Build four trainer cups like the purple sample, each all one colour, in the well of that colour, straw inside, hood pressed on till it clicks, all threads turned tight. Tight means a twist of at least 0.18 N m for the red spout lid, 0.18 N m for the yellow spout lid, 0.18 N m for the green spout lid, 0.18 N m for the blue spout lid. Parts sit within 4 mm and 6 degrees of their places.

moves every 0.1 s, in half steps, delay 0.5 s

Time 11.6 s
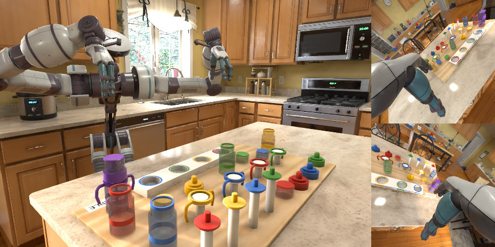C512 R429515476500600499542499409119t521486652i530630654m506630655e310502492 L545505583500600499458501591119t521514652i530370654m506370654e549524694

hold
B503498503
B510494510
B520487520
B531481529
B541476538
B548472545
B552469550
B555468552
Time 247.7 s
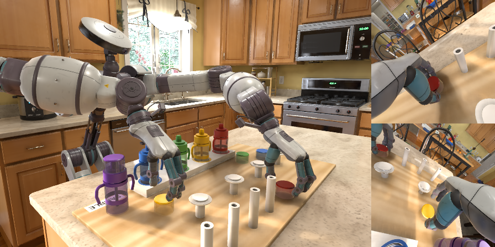C512 R487570398500600499563499423071t521512653i534603655m509604654e355495407 L575578418500600499426501567048t522478653i534410655m509409654e543508550

L500498500t503464491i498517496m499515495
L499482501t503465491i498518496m499517495e499482501
L496462507
L488438524t503465490
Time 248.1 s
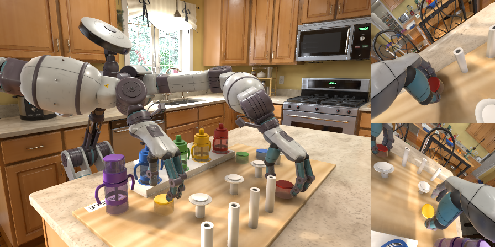C512 R487570398500600499563499423071t521512653i534603655m509604654e355495407 L575578418500600500426501567045t522477653i534412654m509412654e543508550

R499502501 L480430547i498518495m500517494
Re500502500 L475428564e520450569
L469438576e520454577
L464448582e519460584
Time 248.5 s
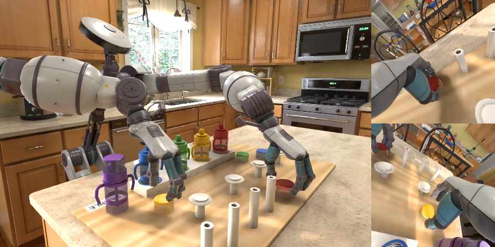C512 R487570397500600499563499423071t521512653i534603655m509604654e355494407 L575574418500600499426501567043t521475653i534412655m508412654e543504551

L461454584e516464584
L461460587e513470585
L463462589e511474585
L461464590e508476588
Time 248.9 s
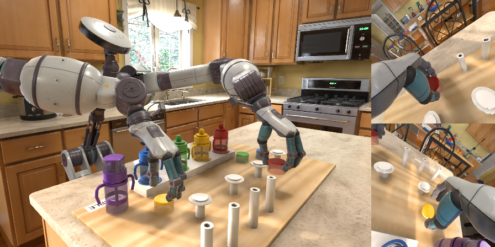C512 R487570398500600499563499423071t521512653i534603655m509604654e355494407 L569561431501600499426502567043t521475653i534413654m509412654e547495565

L460468592e505480585
L460470592e502484582
L458470590e499486582
L460470592e496488582
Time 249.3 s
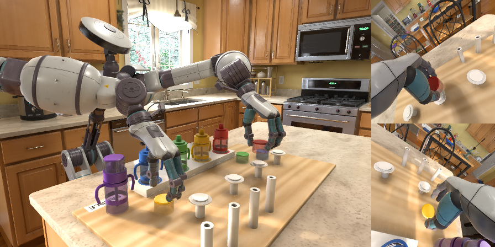C512 R487570397500600499563499423071t521512653i534603655m509604654e355495407 L561552449501600498426502567043t521475653i534413654m509412654e550489583

L460472592e495492584
L460474592e492494584
L460476592e489498581
L463484586t505464490e489504575
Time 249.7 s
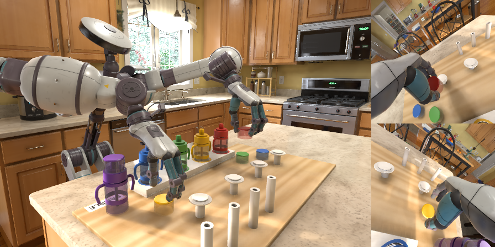C512 R487570398500600499563499423071t521512653i534603655m509604654e355495407 L552545468501600498426502567043t521475653i534413654m509412654e551485602

L467492576e489506567
L476502552
L487510531
L495510511
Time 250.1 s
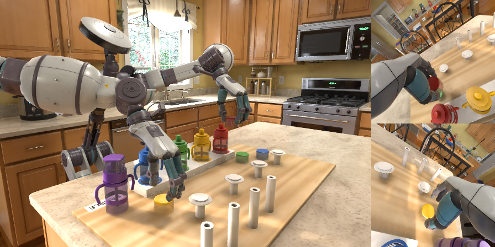C512 R487570398500600499563499423071t521512653i534603655m509604654e355495407 L544540488501600498426502567043t521475653i534413654m509412654e549484620

hold
L500500500
hold
hold
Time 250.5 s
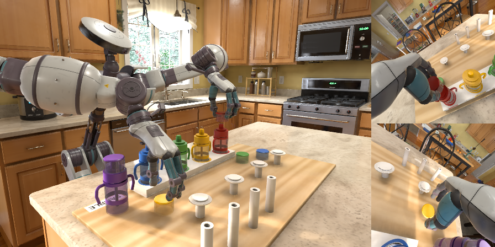C512 R487570398500600499563499423071t521512653i534603655m509604654e355494407 L538540499501600499426501567043t522475653i534413654m509412654e548486631

hold
L501512501
L504524501
L504532501
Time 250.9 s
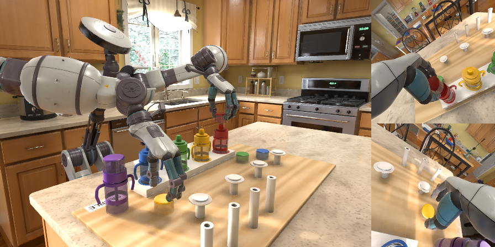C512 R487570397500600499563499423071t521512653i534603655m509604654e355494407 L538540500500600499426501567043t522475653i534412654m509412654e548486631

L501532501
L499530501
L499524499e501502499
L499518499
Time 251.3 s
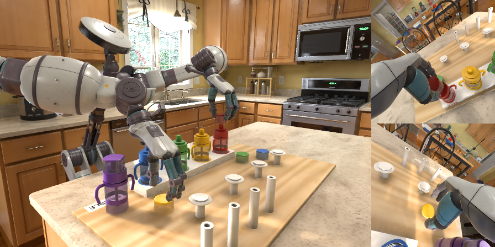C512 R487570398500600499563499423071t521512653i534603655m509604654e355494407 L539543500500600499426500567043t522475653i534412654m509412654e548488631

L500516500
L501520501
L501524501
L501528501
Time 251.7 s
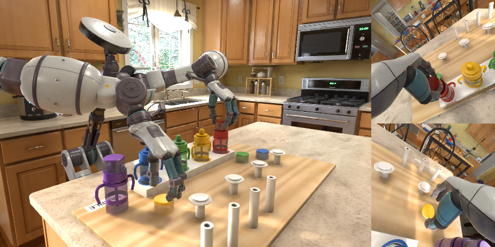C512 R487570398500600499563499423071t521512653i534603655m509604654e355494407 L539549500500600500426500567043t522475653i534413654m509412654e549490631

L501532501t503464490
L501532501
hold
hold
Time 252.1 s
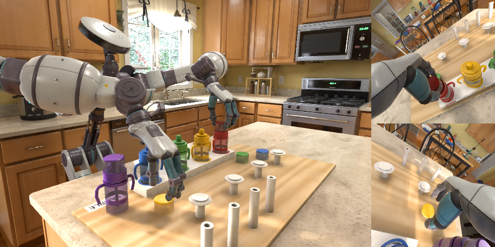C512 R486570398500600499563499423071t521512653i534603655m509604654e355494407 L539550500501600499426501567043t522475653i534413654m509412654e549490631

L501522501t501482497i499509499m500509498
L501514501t501500500i500500501m500501500
L503506500t500501500i500499500m500499500
L501500501
L500496500t499500500i500499499
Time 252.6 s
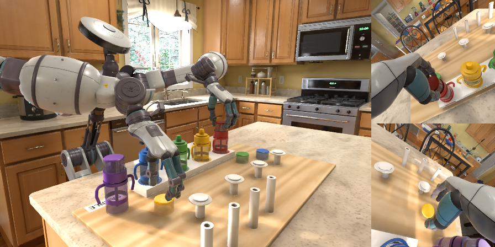C512 R486570398501600499563499423071t521512653i534603655m509604654e355494407 L539550500501600499426501567042t522475653i534413654m509412654e549490631

Lm500499500
Lt500504500i500495500m500495500
L500498500t500507500i500492500m500490500
L500498500t500501500i499498500m500497500
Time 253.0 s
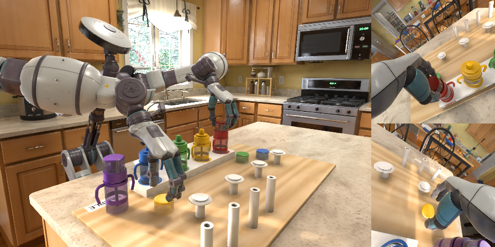C512 R487570397500600499563499423071t521512653i534603655m509604654e355494407 L539550500500600500426500567047t522478653i534411655m509410654e549491631

L500484500500502500500t500501500i499497500m500498500
L501466499500506500500t500503500i500495500m500496500e495484509
L517454488500514500500t500506500i500491500m500493500
L535454478500520500500
